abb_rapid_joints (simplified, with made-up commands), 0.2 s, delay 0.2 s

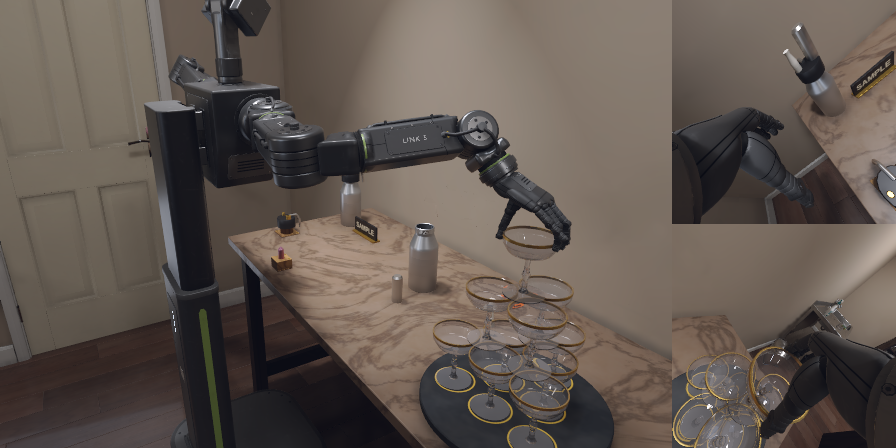R joints 93 110 -87 90 60 -65 52, 325 -727 349, 8 -5 -100, 41 -91 8, 81, tips 5 -13 101, 19 90 104, 2 88 104, -13 84 102, -24 97 79. L joints 20 108 -51 127 52 -27 54, 389 413 232, 0 0 -100, -100 0 0, 81, tips 13 10 103, 18 -89 104, 3 -90 105, -11 -90 102, -24 -88 86. Torso joints 833. Base. Camera -339 -1248 675, 45 82 -35, 87 -49 -2
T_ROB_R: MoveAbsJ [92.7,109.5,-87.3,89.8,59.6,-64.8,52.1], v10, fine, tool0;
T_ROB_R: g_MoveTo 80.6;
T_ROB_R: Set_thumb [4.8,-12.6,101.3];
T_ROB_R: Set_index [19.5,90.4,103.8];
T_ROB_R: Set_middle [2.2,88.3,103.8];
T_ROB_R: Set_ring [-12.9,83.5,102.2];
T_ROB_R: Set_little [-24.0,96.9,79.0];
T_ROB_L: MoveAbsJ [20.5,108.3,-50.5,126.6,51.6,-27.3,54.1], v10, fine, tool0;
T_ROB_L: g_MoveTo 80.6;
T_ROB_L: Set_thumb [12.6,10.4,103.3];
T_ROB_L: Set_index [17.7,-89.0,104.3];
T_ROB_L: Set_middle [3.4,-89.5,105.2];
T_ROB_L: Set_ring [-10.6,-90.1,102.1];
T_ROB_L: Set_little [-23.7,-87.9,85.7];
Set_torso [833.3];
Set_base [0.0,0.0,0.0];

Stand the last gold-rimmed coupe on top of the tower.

T_ROB_R: MoveAbsJ [93.0,108.9,-84.2,89.6,60.1,-68.0,50.6], v80, fine, tool0;
T_ROB_R: Set_thumb [4.8,-16.2,99.8];
T_ROB_R: Set_index [19.6,94.8,101.6];
T_ROB_R: Set_middle [2.2,91.9,104.1];
T_ROB_R: Set_ring [-12.8,87.6,102.3];
T_ROB_R: Set_little [-24.1,99.9,75.9];
